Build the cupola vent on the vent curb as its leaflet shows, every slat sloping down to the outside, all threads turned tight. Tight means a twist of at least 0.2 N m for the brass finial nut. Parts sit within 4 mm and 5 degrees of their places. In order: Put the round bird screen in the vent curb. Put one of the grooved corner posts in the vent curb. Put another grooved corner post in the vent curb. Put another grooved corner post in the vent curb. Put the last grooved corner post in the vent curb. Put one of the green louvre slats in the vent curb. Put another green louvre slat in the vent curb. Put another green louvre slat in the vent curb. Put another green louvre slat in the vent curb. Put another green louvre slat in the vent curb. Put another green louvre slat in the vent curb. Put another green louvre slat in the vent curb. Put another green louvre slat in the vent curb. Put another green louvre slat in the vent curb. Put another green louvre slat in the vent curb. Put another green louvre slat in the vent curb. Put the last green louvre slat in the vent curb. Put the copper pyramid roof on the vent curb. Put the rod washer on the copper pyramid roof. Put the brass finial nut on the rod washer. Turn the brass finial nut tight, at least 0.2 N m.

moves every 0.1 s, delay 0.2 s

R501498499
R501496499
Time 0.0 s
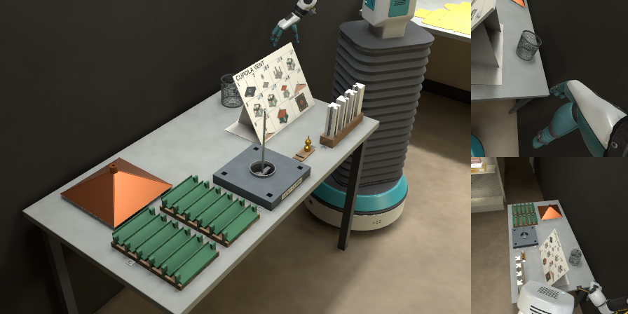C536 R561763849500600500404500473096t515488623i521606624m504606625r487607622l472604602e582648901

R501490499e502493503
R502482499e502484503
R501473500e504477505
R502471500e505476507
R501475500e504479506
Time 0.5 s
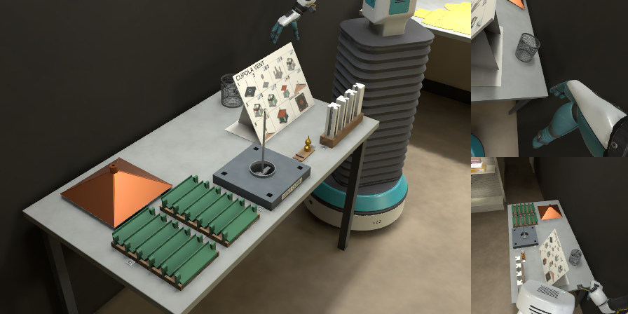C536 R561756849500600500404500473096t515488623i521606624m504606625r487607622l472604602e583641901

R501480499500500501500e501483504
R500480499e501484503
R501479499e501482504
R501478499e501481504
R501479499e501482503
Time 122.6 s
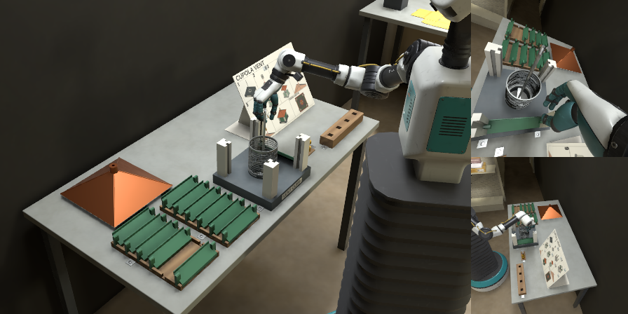C536 R530756667511599493407507464014t515532624i523561626m506561625r490541566l479539560e620711651

R478497503506533502500
R479497500506531503500
R481497497506529503500
R486498495505522503500
R491499495503515502500
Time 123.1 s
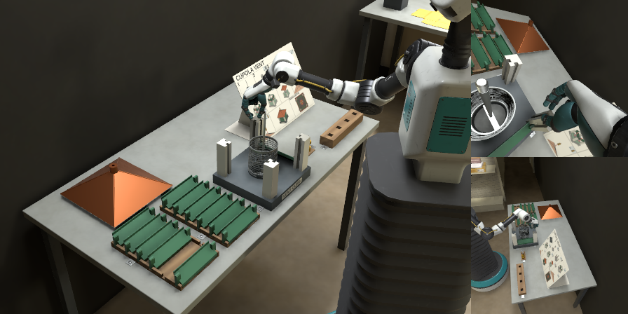C536 R519755670506600497402506521014t515532624i523561626m506561625r490541566l479539560e614720641

R496499497502507501500
hold
hold
R501498499500500500500
hold
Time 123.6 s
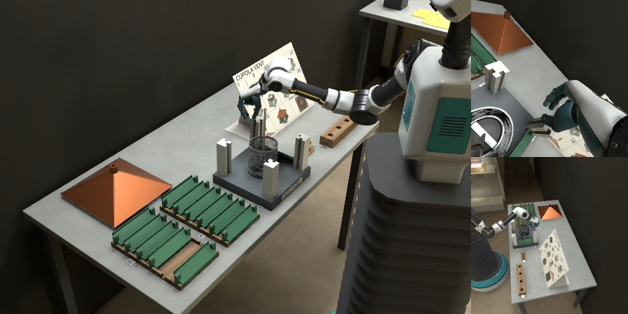C536 R515755669503600500408503539014t515532624i523561626m506561625r490541566l479539560e609725633

B500500503
B501501511
B502501523
B503502536
R499499498 B505503548
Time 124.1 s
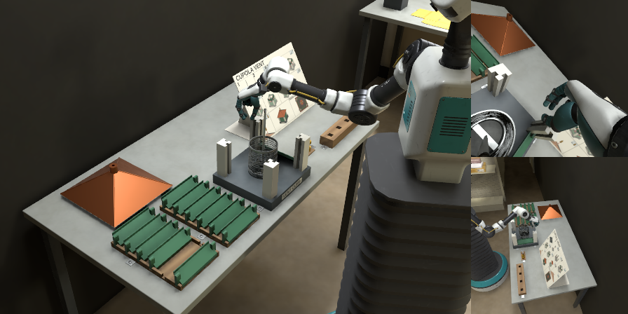C536 R512755666503600500407503537014t515532624i523561626m506561625r490541566l479539560e608725633

B506504557
B506504565
B506505570
B507505575
B507505579
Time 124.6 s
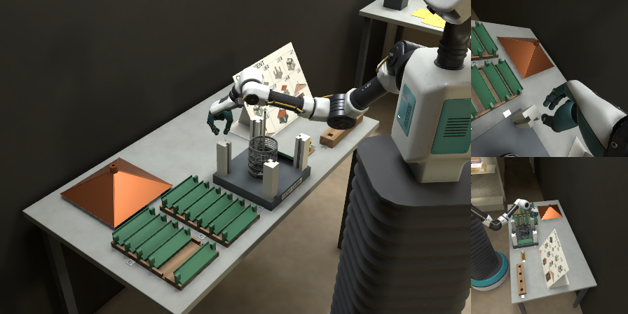C536 R486755639503600500402503517014t515532624i523561626m506561625r490541566l479539560e589725626

B507505577
B507505575
B507505572
B506504564
B505503556
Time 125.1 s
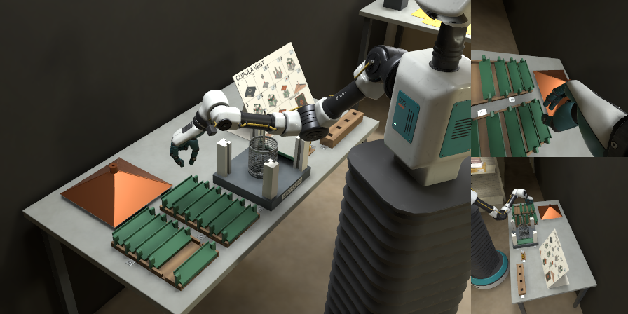C536 R459755587503600501401503486014t515532624i523561626m506561625r490541566l479539560e558725605

B504503547
B503503537
B502502524
B501500511
hold
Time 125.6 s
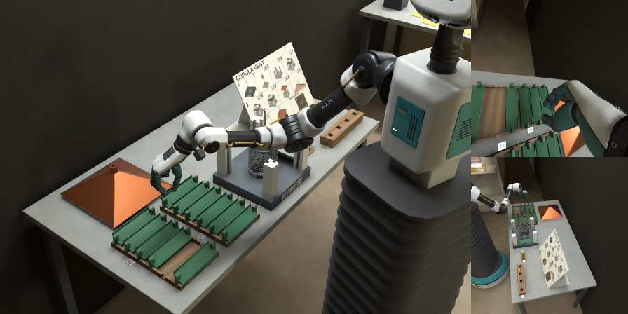C536 R452755560503600502404503471014t515532624i523561626m506561625r490541566l479539560e548725593

hold
hold
hold
hold
R502502495500505500500
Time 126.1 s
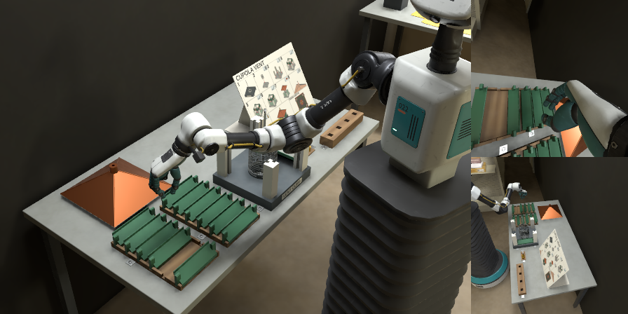C536 R452755558503600502405503470014t515532624i523561626m506561625r490541566l479539560e547725592

R503507490500511500500
R507515483501519501500
R510521477502526500500
R515526472503531499500
R518527469505534499500
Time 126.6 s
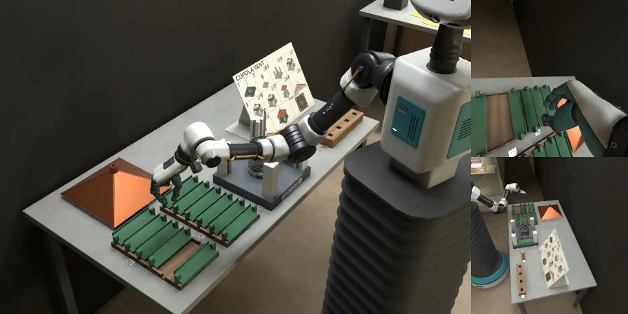C536 R454761552503600502400503495014t515532624i523561626m506561625r490541566l479539560e550730579

R523529468507534498500
R526528468508533498500
R527528470509530498500
R524526474509525499500
R518525482507517499500
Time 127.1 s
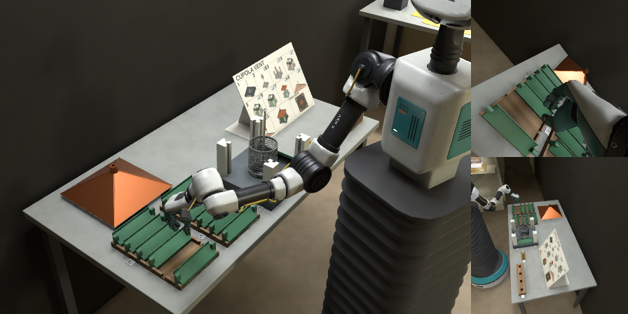C536 R464775538509599508412504547014t515532624i523561626m506561625r490541566l479539560e556732555

R512522490504509500500
R506516496502504500500
R503510498
R501504499
hold
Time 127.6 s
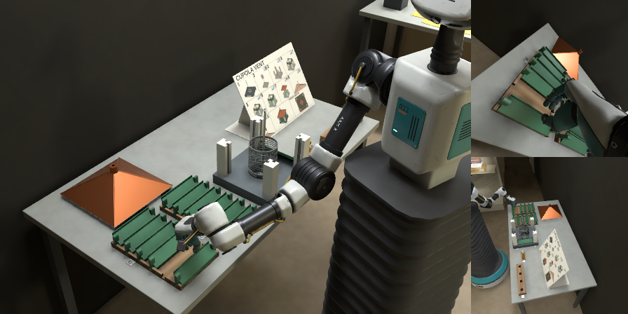C536 R470787532512598515424500565014t515532624i523561626m506561625r490541566l479539560e556728542

hold
R501498500
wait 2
R501503499
R500507499
R500511499
R500513500
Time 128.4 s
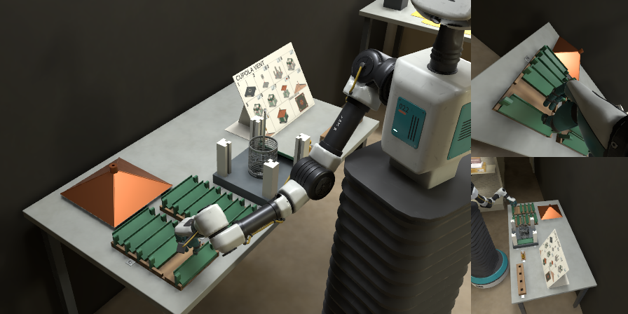C536 R470788532513598515424500565014t515532624i523561626m506561625r490541566l479539560e556728542

R501512500
R502507500
R502503499
hold
hold
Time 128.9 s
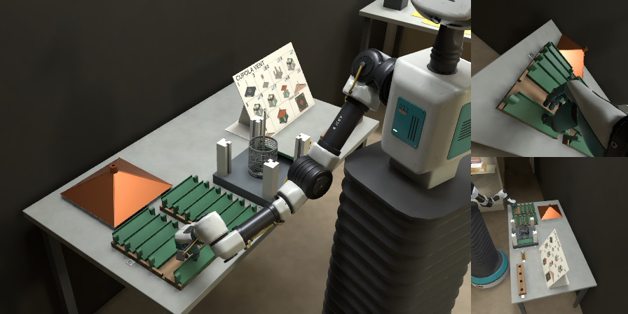C536 R470795532512598515424500565014t515532624i523561626m506561625r490541566l479539560e554727541

hold
hold
R501498500t500505500i500494500m500495500
hold
Rt500505500i500494500m500495500
R501498500t500505500i500494500m500495500
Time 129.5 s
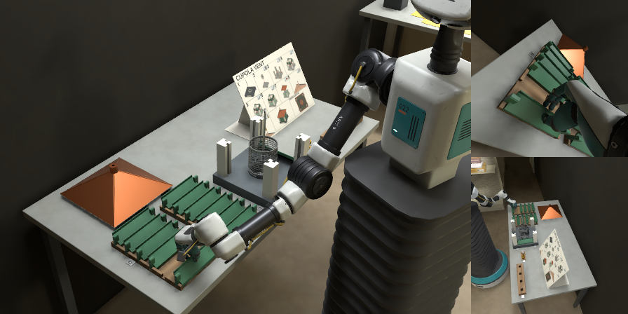C536 R470795531512598515424500565010t515534625i524559626m506559625r490541566l479539560e554727541

Rt500505500i500495500m500495500
Rt500505500m500495500
Rt500504498i499497498m500499499
Rt501508497i499495498m499498498r500500498l500500498
Rt502512495i498494497m499496497r500500497
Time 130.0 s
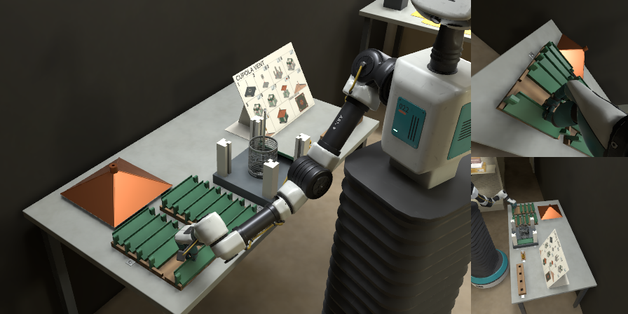C536 R470795531512598515424500565000t515538625i524553626m507554626r490541566l479539560e554727541

Rl501500497
R501497500t501512496i498493498m500495498r500500497
R501494500r500500497l501500498
R501489500l500500498
R502482500i499493497r500500497l500500498
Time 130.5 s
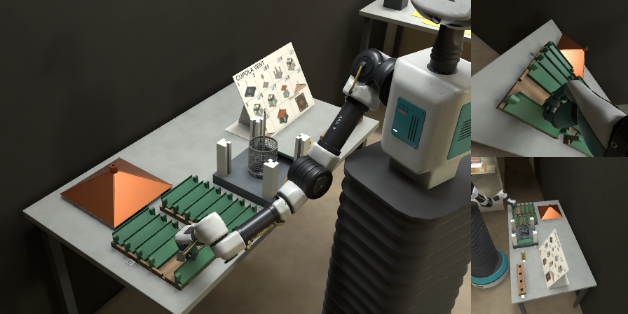C536 R470794531512598515424500565000t515539624i523552626m506554625r490540562l479540556e554727541

R501475499
R501475500r500500497l500501498
R501479500
R502488500500500500500
Rt502512496r500501498l500501498
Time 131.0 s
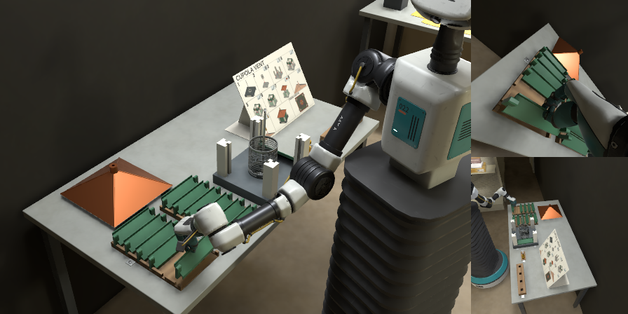C536 R470785532512598515424500565000t515539624i524552626m506554625r490540558l479540553e556728542

hold
hold
R499491501498496499500r499501499l500501499
R496484504496490498500
R493474508493483497500
R492466511491476496500r500502499
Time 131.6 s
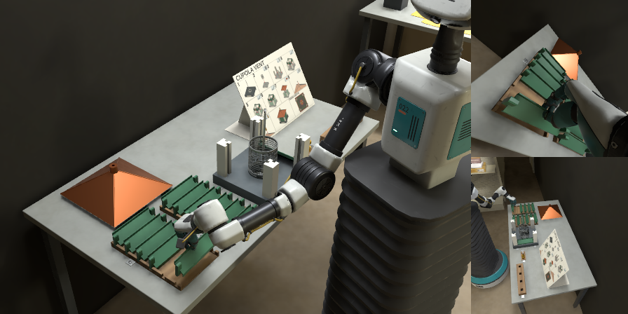C536 R470783531513598514423501564000t515539624i524552626m506554625r490541557l478542551e556729543

R491459511491471496500
R492458511493468497500
R495459510495467499500
R497460509496466500500
R498461508498466501500
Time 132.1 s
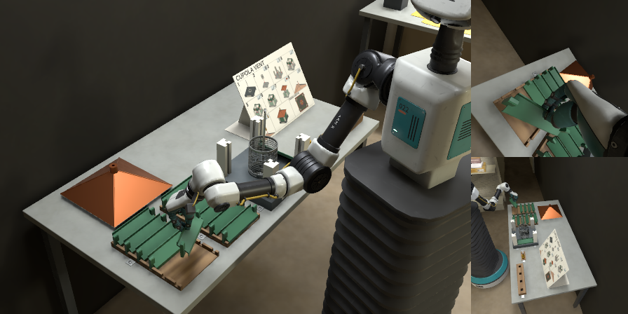C536 R465766536514599506404513524000t515539624i524552626m506554625r490543555l478542551e555732556

R499462508499466502500
R500464507500467503500
R501468507501470503500
R501476505501477503500
R501484503501485502500
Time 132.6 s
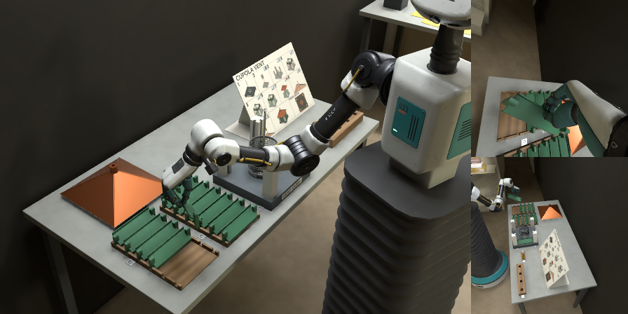C536 R463746541506599511409510459000t515539624i524552626m506554625r490543555l478542551e548729576

R501491501500493501500
R501496500500498500500
hold
hold
hold
